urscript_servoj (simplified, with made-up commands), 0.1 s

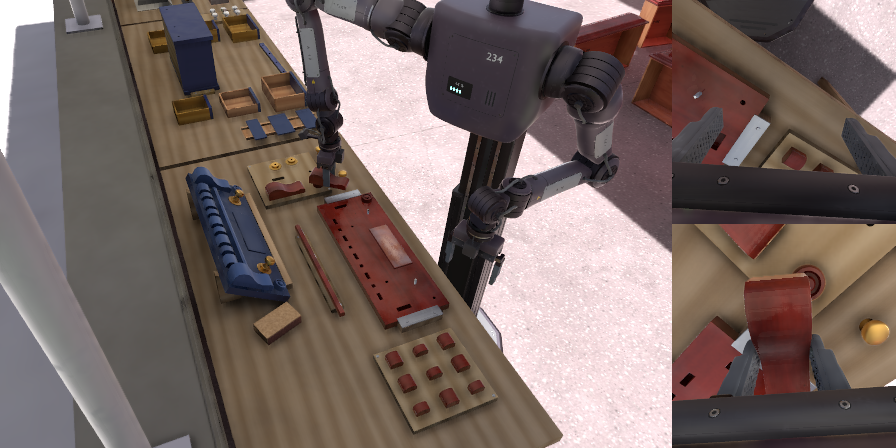R joints -38 101 -43 117 -9 -19 -10, 135 -424 77, 0 0 -100, -93 -36 0, 43. L joints -30 11 -18 129 -2 -97 23, 273 141 155, 0 0 -100, 0 100 0, 110. Torso joints 947. Base. Camera 1194 425 1137, -58 -45 -68, -62 79 1
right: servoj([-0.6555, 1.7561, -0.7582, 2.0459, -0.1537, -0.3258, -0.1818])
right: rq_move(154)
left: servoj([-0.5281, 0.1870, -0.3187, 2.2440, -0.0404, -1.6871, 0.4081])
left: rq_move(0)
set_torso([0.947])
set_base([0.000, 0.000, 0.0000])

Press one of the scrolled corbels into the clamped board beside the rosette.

right: servoj([-0.6350, 1.6157, -0.6232, 2.0866, -0.3475, -0.4541, -0.5589])
right: rq_move(177)
set_base([0.000, 0.000, -0.0002])
